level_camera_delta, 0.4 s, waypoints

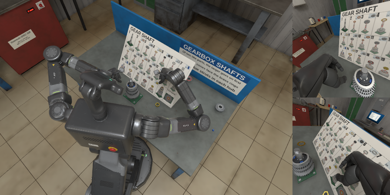R 82 907 661, -31 95 3, 7 -1 100, 9, tips 15 30 125, 15 64 125, 7 44 75, -10 40 66, -21 39 60. L -184 937 693, 33 94 8, 23 0 -97, 7, tips 15 -31 125, 16 -63 126, 7 -44 74, -10 -40 66, -22 -39 60. Base. Camera 1924, -1 86 51, 100 1 0

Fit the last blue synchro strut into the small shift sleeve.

R607553404500482493500t500500499i500500500m500500500r500500499l500500500 L417527585501542499499t500500500i500499500m500500500r500500500l500500500 B500500500
